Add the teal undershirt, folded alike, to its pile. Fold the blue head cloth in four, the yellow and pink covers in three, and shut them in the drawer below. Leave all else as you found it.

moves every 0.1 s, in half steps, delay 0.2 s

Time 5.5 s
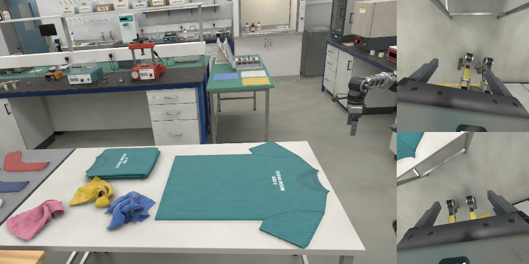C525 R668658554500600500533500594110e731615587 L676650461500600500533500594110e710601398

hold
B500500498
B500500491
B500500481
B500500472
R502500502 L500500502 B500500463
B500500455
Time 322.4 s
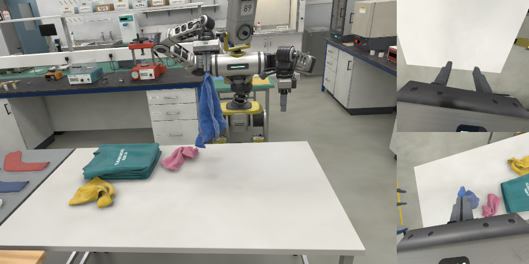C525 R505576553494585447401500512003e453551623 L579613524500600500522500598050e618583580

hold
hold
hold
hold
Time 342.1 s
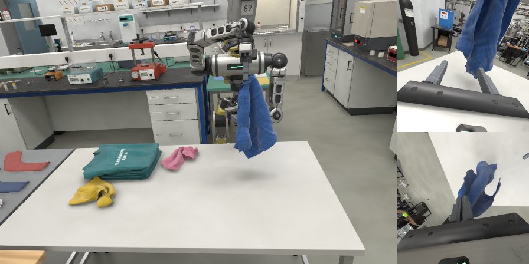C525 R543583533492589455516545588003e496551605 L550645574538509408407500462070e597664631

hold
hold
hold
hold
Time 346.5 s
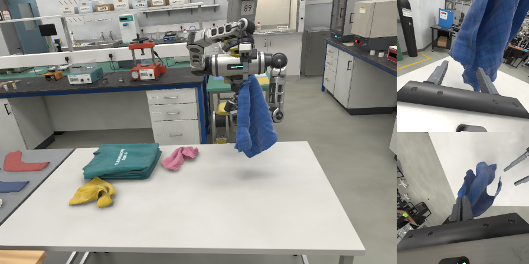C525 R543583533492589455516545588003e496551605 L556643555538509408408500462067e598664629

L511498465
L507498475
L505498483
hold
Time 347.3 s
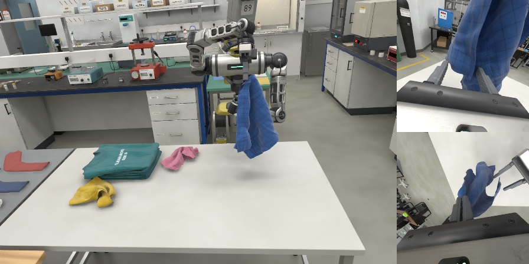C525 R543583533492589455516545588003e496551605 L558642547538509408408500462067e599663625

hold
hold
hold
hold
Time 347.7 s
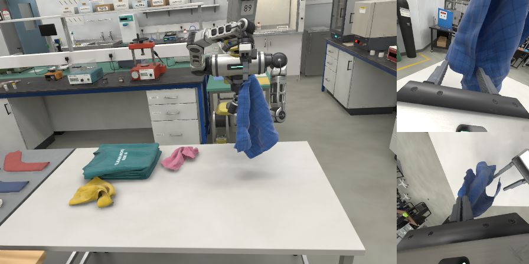C525 R543583533492589455516545588003e496551605 L558642547538509408408500462067e599663625

hold
hold
hold
hold
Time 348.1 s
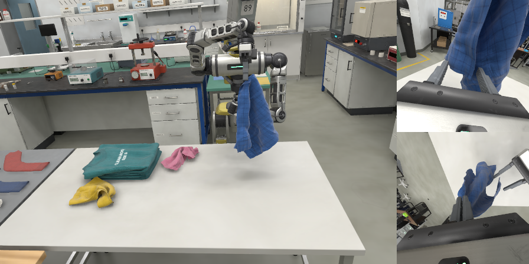C525 R543583533492589455516545588003e496551605 L558642547538509408408500462067e599663625

L498500498500500498495
L499500496500500498486
L499498494
L499498494500500500492
L498498491
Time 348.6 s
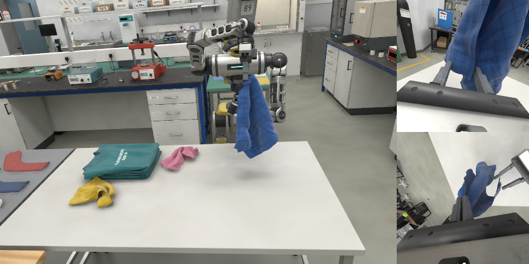C525 R543583533492589455516545588003e496551605 L558642546538509408408501462053e599662625

L498498491500500500481
L500498492
L499500494500500500474
L499500496
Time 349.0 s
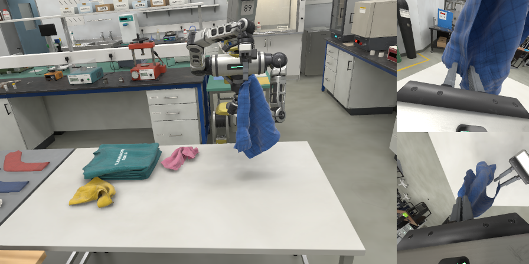C525 R543583533492589455516545588003e496551605 L558642545538509408408501462026e599662624

hold
L500500498
hold
hold
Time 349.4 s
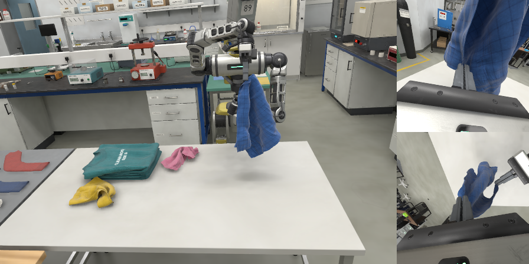C525 R543583533492589455516545588003e496551605 L558642544538509408407501462002e598662623

hold
hold
hold
hold
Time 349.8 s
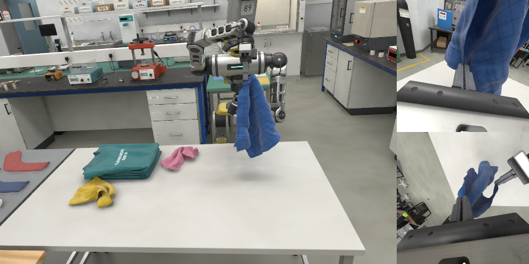C525 R543583533492589455516545588003e496551605 L558642544538509408407501462002e598662623

hold
hold
hold
hold
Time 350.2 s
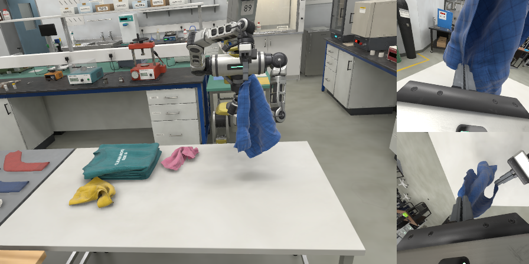C525 R543583533492589455516545588003e496551605 L558642544538509408407501462002e598662623

hold
hold
hold
hold
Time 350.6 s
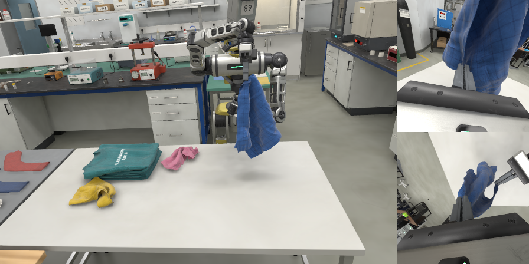C525 R543583533492589455516545588003e496551605 L558642544538509408407501462002e598662623

hold
hold
hold
hold
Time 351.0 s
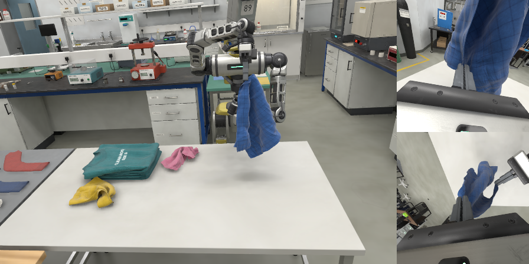C525 R543583533492589455516545588003e496551605 L558642544538509408407501462002e598662623

hold
hold
hold
hold
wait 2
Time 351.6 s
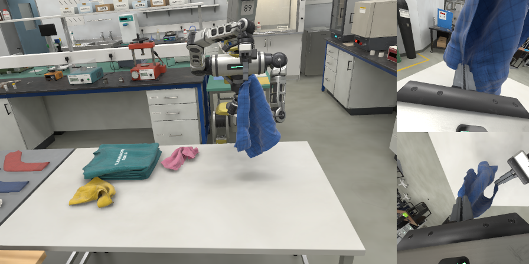C525 R543583533492589455516545588003e496551605 L558642544538509408407501462002e598662623

hold
R496500501 L506500501502506500500
R493502503502500500500 L514498503504514501500
R491504504 L519494506506522501500
R491504506502500498500 L523492507508528500500e566504505
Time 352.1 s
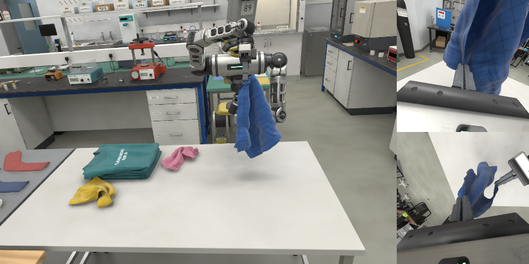C525 R542583533492589455516545588003e495551605 L559642544535510407406501465002e599662623

R486504508502498498500 L525492507510530500500e573500504
R486506509 L523492507510530500500
R486506509502500500500e483492505 L521490506510530500500
R486506508504500501500e487494506 L519488506510532500500
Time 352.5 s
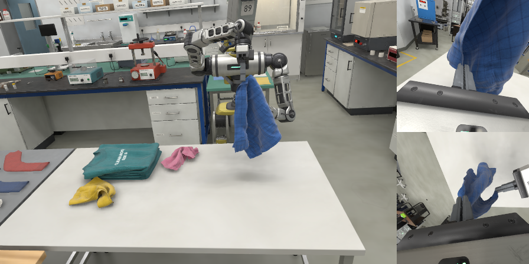C525 R540585535493590457516544589003e492551605 L564640545515516403401502485002e613663625

R486506508 L519488506510532500500
R486508508502498498500 L517488505510530500500
R486508509502498498500 L513488505510530500500
R484508509 L511486504510530500500
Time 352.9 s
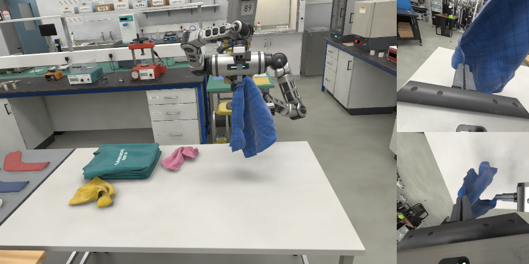C525 R537586536493591458515542589003e489551606 L568638547493523403400503508002e628660626

R486508509502500500500 L509486504510532500500
R484508509502500500500 L507486503510532500500
R484508509504498499500 L506486503513530498500
R482508509 L504486503514528492500
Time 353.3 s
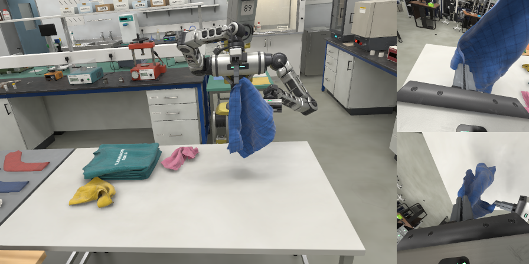C525 R533588539493591460514541590003e483551607 L570635548469531410406501533002e646650624

R482510509 L504486503513526486500
R482510511502498500500 L504486501511524484500
R481510513504498499500 L504484499512524482500
R481510513504500499500 L502482498512524482500
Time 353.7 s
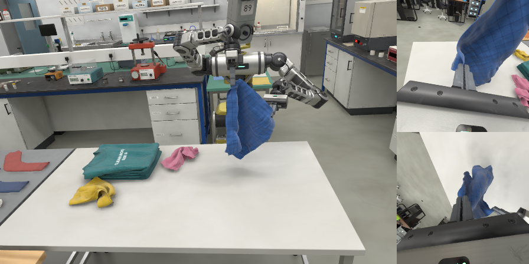C525 R530590540494592461514540591003e479551607 L571632548457541420413504549002e653642621

R482512511504500501500 L502480498512524482500
R480510510504498501500 L504480499514524482500
R479510512504498499500 L504480499514524482500
R479512512 L502480498512524482500
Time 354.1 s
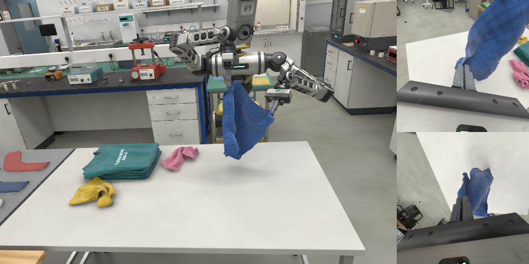C525 R526592543495593463513537592003e474552608 L572628548450553432424511564002e658631614

R481512513504500499500 L502480498512524482500
R481512513e482500509 L502480500512524482500
R481512513504498501500e482498511 L502480500512524480500
R483512513504498501500 L500478502512524480500
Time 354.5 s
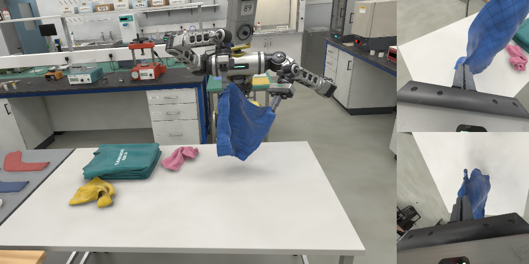C525 R522594545496594466512534593003e469554610 L573623547447566446438514577002e657623608

R486512511 L502480502510524480500
R486512511504500499500 L501482504508522479500
R488512512 L503482505505520476500
R488512512504498499500 L502482502503518474500
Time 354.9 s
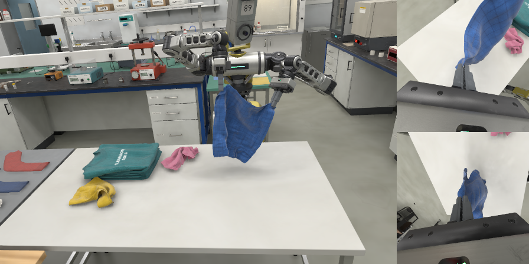C525 R518597548496595468511533594003e466554611 L573619548450577461455515588002e653617600

R488512512 L502482502501516472500
R488512512 L500482502499516471500
R489512512504500501500 L500482502499516473500
R490512510 L499482504499516473500e476452477
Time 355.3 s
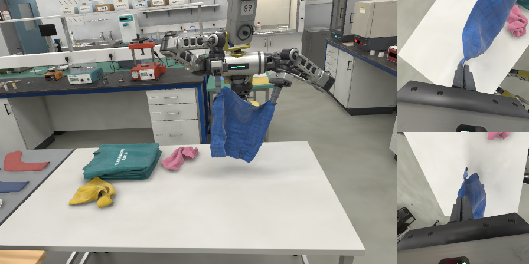C525 R515600551497595470511530595003e462555612 L574615548462587469471520593002e647610593

R492512511504500499500 L499482504499516473500e485444483
R491514513 L497482504499518473500e481442484
R491512513502498500500 L497482504499518471500e480446486
R491512513504498501500e493502503 L495482505499516473500e478446488
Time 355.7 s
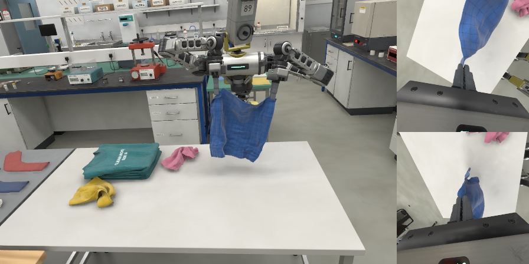C525 R513602553497596472511528595003e459556613 L573611549476593472487525596002e642601588

R494512511 L495484505501514476500e479446492
R494510509502500498500 L497486504500514480500e481456494
R497506507 L497488504499510484500e486464497
R497506506 L497492504500506490500e492472500
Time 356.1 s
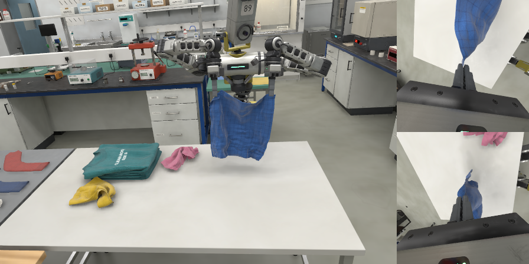C525 R512605556497596474510526596003e457557614 L572607550492596474503526596002e638589586

R500504502502500500500 L500496502501504494500
hold
hold
hold
